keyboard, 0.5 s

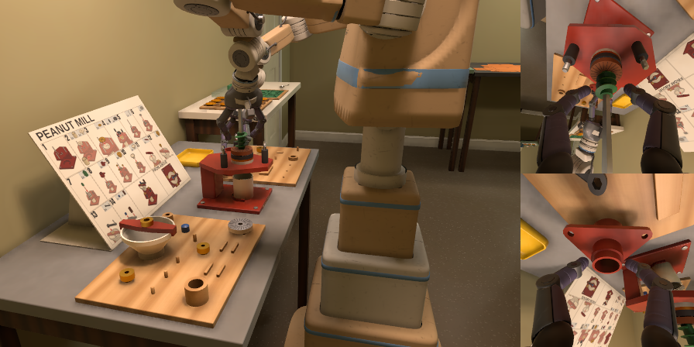R -98 388 1191, -28 91 -29, 71 0 -70, 55, tips 0 -37 146, 0 35 146. L -56 284 996, -11 91 41, -96 0 -27, 50, tips 0 33 146, 0 -33 146. Base. Camera 478, -1 37 93, 100 2 0

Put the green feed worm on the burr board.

R> d10 r32 w10 z8 thumb 0 2 0 index 0 -3 0
